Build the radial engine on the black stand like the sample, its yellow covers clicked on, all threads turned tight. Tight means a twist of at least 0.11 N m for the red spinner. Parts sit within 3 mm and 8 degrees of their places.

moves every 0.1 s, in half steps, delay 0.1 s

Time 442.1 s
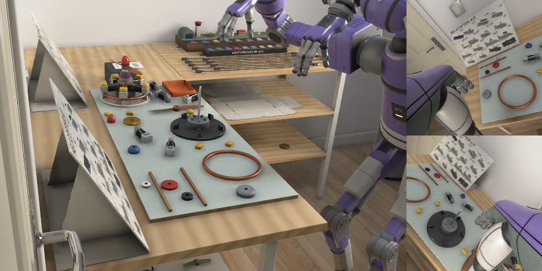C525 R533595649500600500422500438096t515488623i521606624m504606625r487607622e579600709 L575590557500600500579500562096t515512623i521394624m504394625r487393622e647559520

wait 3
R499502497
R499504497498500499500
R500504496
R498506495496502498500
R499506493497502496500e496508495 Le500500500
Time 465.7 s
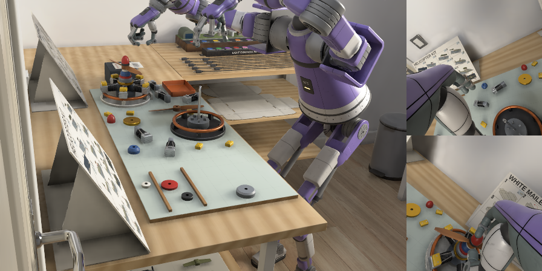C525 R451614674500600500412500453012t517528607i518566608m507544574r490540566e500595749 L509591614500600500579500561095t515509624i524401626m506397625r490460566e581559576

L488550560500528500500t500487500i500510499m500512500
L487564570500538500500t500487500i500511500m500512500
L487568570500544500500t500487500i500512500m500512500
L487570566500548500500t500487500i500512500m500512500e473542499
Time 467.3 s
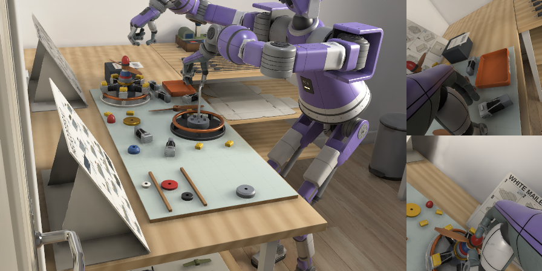C525 R451614674500600500412500453012t517528607i518566608m507544574r490540566e500595749 L499645668500600500577500436040t515481624i524426625m507425625r490460566e557595587

L494528540500516500500
L496512523
L500506509502504501500
hold
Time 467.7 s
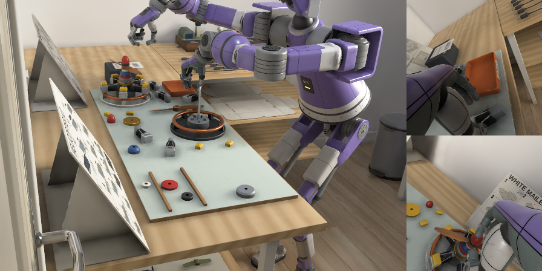C525 R451614674500600500412500453012t517528607i518566608m507544574r490540566e500595749 L498650675500600500569500428040t515481624i524426625m507425625r490460566e553600594

hold
hold
L498518499
L497536496497500501500
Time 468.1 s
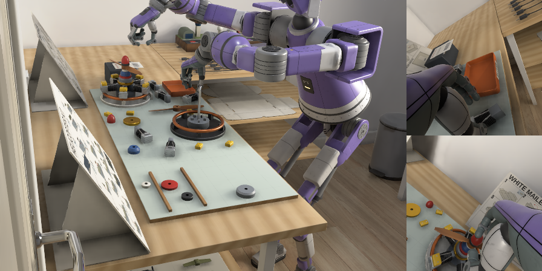C525 R451614674500600500412500453012t517528607i518566608m507544574r490540566e500595749 L498651675500600500569500428040t515481624i524426625m507425625r490460566e554600594

L497544496e503536499
L498538499500500500500e501542503
L500524500e502532501
hold
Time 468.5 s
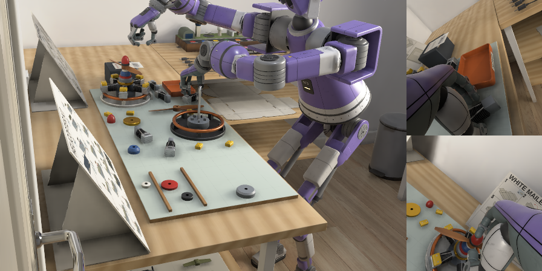C525 R451614674500600500412500453012t517528607i518566608m507544574r490540566e500595749 L497659675500600500569500428040t515481624i524426625m507425625r490460566e554607594

hold
hold
L502502501t500497500i500502500m500502500
L502504501t500495500i500505500m500505500
hold
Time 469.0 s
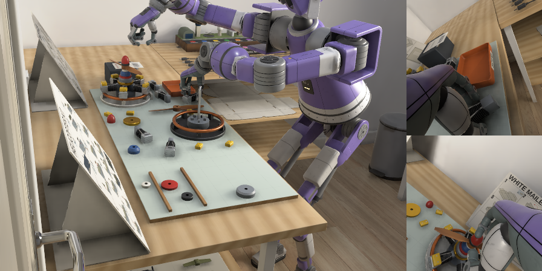C525 R451614674500600500412500453012t517528607i518566608m507544574r490540566e499595749 L497660675500600500569500428040t515481624i523426625m507426625r490460566e554609594

Lt500496500i500505500m500505500
Lt500497500i500505500m500505500
Lt500497500i500505500m500505500
Lt500497500i500505500m500505500
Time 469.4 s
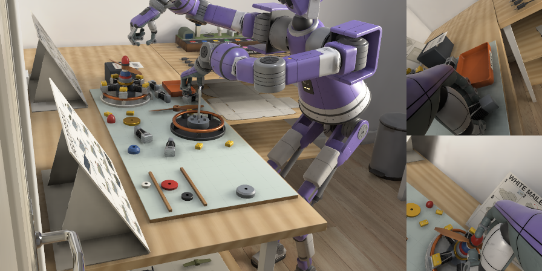C525 R451614674500600500412500453012t517528607i518566608m507544574r490540566e499595749 L497660675500600500569500428028t515475624i524433625m507432625r490460566e554609594

Lt500501500i500505500m500505500
Lt500495499i500503499m499502499r500500499
L500498500t501481495i499508497m499507497r500500497
L500486500t503468488i498512495m499512494
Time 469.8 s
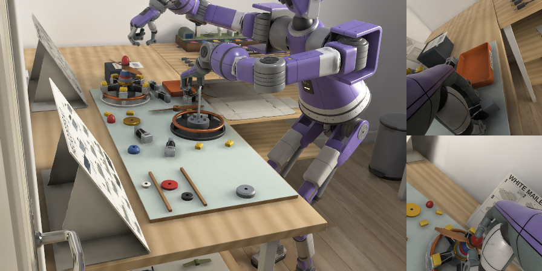C525 R451614674500600500412500453012t517528607i518566608m507544574r490540566e499595749 L497660675500600500569500428025t515476624i524437626m507436625r490460566e554609594

L496472495t504465486i498515494m499514493r500500497
L477464476500504500500i497517494m499516493r500500497
L459464450500508500500t504468487r500500497
L449466422500512500500r500500497
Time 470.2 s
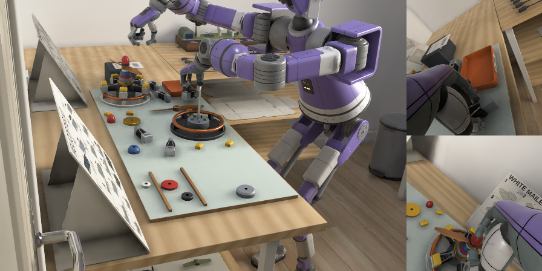C525 R451614674500600500412500453012t517528607i518566608m507544574r490540566e499595749 L496655673500600499568500427021t515472624i524436625m506436625r490460562e554607594

L451470402500516500500r500500497
L457474390500518500500
L467476384500522500500t503468487r500499497
L479480379499522502500e518496471
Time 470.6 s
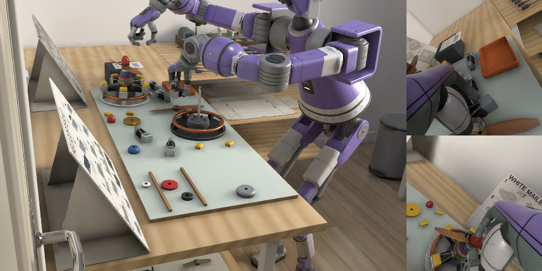C525 R451614674500600500412500453012t517528607i518566608m507544574r490540566e499595749 L485649654500600500560500420021t516472624i523436625m505436625r490460559e557606589

L491484379499522502500e518492471
L504488379500522500500r499499499
L517494382500520500500
L529504393498516499500
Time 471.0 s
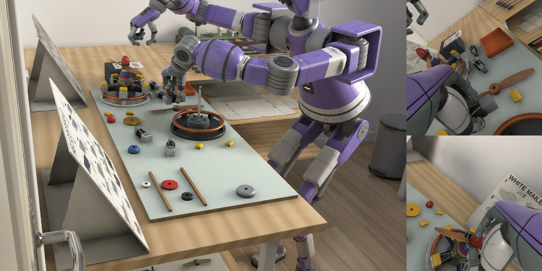C525 R451614674500600500412500453012t517528607i518566608m507544574r490540566e500595749 L483645628500600500546500411021t515472624i523436625m505436625r490459557e561606583

L534510409497512501500t502468487r500499499
L526518444497508501500
L515522472
L507514492
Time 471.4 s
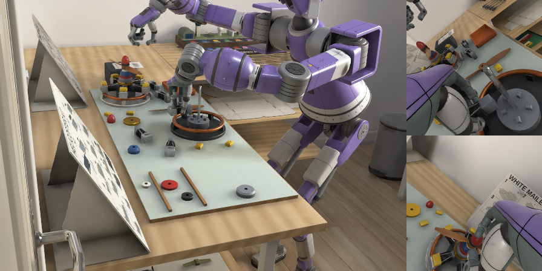C525 R451614674500600500412500453012t517528607i518566608m507544574r490540566e500595749 L489647609499600499538500407021t515472624i523436625m505436625r490457555e567608575

hold
hold
hold
L502502501503502499500
L506504501505506498500e500498500
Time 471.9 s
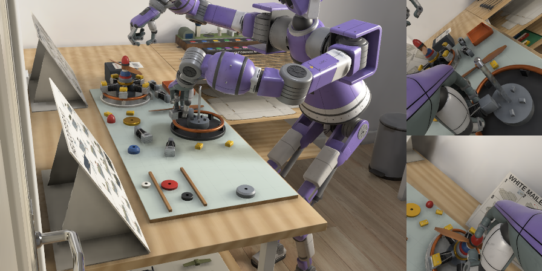C525 R451614674500600500412500453012t517528607i518566608m507544574r490540566e500595749 L490649608499600499537499407021t515472624i523436625m505436625r490457555e568609575

L508504502505506498500
L504506500503504499500
L502510501
L500512500
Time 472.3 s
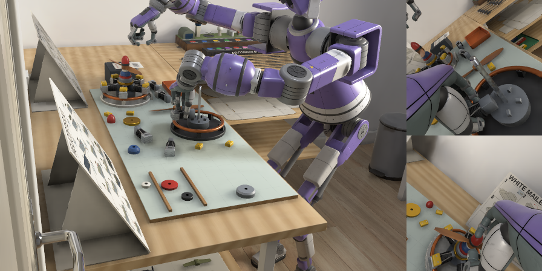C525 R451614674500600500412500453012t517528607i518566608m507544574r490540566e500595749 L491650608500600502534502406021t515472624i523436625m505436625r490457555e568609575

L500512500
hold
L500504500
hold
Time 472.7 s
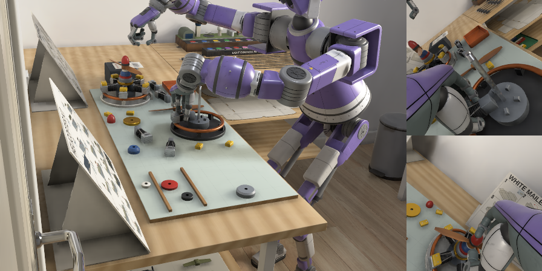C525 R451614674500600500412500453012t517528607i518566608m507544574r490540566e500595749 L491652608500600502534502406021t515472624i523436625m505436625r490457555e568610575

hold
L498500499t502476492i499514496m500512495
L498498499t500491498i500505499m500504499
Lt500501500i500499500m500499500
hold
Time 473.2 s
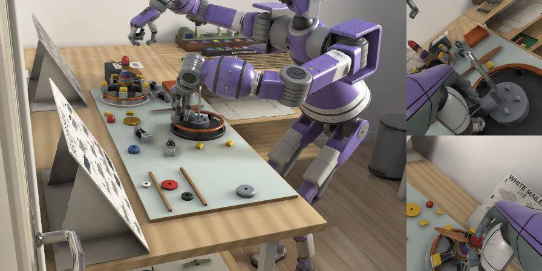C525 R451614674500600500412500453012t517528607i518566608m507544574r490540566e500595749 L491652608500600502534502406022t515472624i523436626m506436625r490457555e568610575

Lt499501500i499498500m500498500
L500496500t499502500i499498500m500498500
L500482500t499505500i500495500m500494500r500501502
L501464498500498500500t500507500i501492500m500493500r500501505
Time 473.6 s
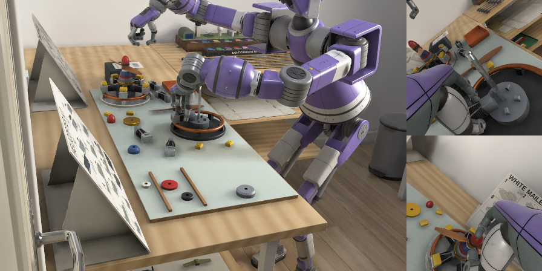C525 R451614674500600500412500453012t517528607i518566608m507544574r490540566e500595749 L491651608500600502534502406027t515475624i522433626m506433625r490457555e568610575

L499450493500488500500i501494500r500502508
L496444482500476500500t501503500m501497500r500502506
L492460461500462500500r500501505
L489478441500450500500r500500503e531480469
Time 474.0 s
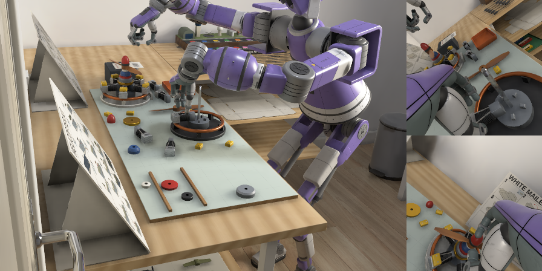C525 R451614674500600500412500453012t517528607i518566608m507544574r490540566e500595749 L491642606500600502542502409040t515481624i523426626m506426625r490459563e569606573

L487498432500440500500
L488512434498438499500
L486522438498436499500
L487524440500438500500
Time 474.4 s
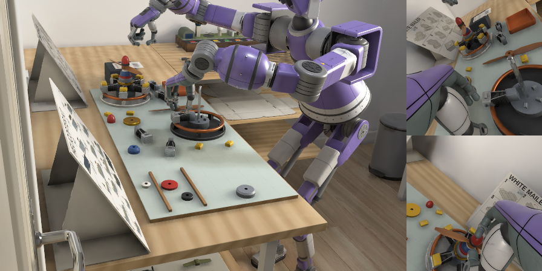C525 R451614674500600500412500453012t517528607i518566608m507544574r490540566e500595749 L488640593500600501575501434040t515481624i523426626m507426625r490459565e577603566

L488528439500436500500
L489530437498438499500e518494487
L488528439498444499500e508492493
L488524443500454500500
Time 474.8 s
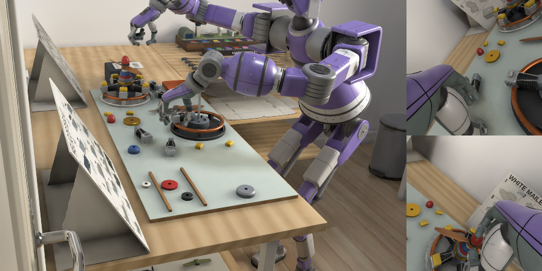C525 R451614674500600500412500453012t517528607i518566608m507544574r490540566e500595749 L485646580500600501597500474040t515481624i523426626m507426625r490459565e581604563

L489520453500466500500
L492512468500480500500
L497506485
hold
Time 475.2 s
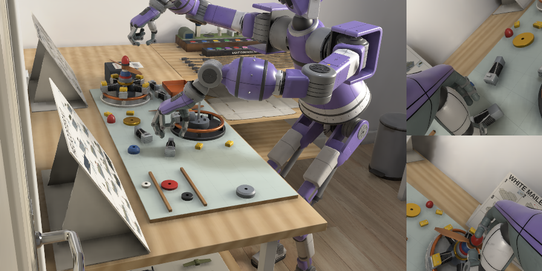C525 R451614674500600500412500453012t517528607i518566608m507544574r490540566e499595749 L483650570500600501600500500040t515481624i523426626m507426625r490459565e582604563

hold
hold
L497508501
L497520501497498501500
L497534501
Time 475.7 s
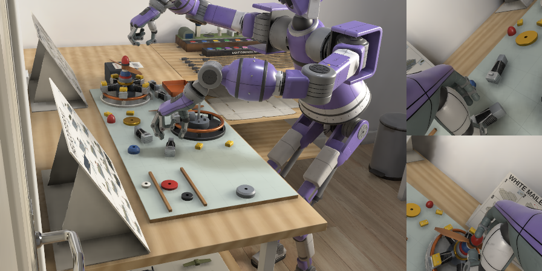C525 R451614674500600500412500453012t517528607i518566608m507544574r490540566e499595749 L483651570500600501600500500040t515481624i523426626m507426625r490459565e581604563

L500540500
L500534500
L500524500
hold
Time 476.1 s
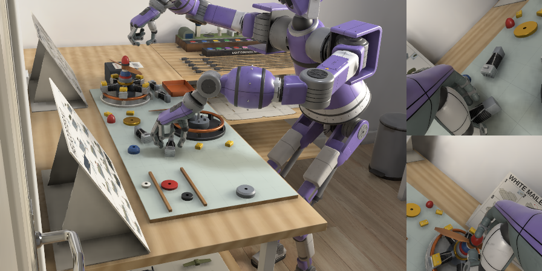C525 R451614674500600500412500453012t517528607i518566608m507544574r490540566e499595749 L483658570500600500600500501040t515481624i523426626m507426625r490459565e581608564

L500504500
L500500500
hold
Lt500498501i500503500m500503500
Lt500496501i500506500m500505500
L499502502t500495500m500505500
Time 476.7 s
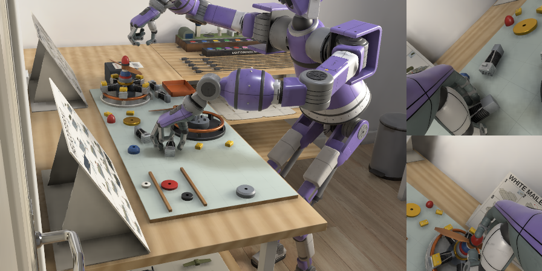C525 R451614674500600500412500453012t517528607i518566608m507544574r490540566e499595749 L483660570500600500600500501040t515481624i523427626m507427625r490459565e581609564

Lt500494500i500506500m500505500
Lt500494500i500506500m500505500
Li500506500m500505500
Lt500498500m500505500
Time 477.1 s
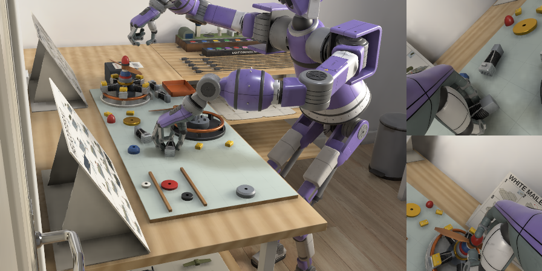C525 R451614674500600500412500453012t517528607i518566608m507544574r490540566e499595749 L483660570500600500600500501026t515475625i523434626m507433625r490459565e581609564

Lt500493498i500504499m500503499
Lt502479494i499509497m499508497r500500498
Lt503467487i498515494m499513493r500500497
L502498501t504464485i497518493m499516492
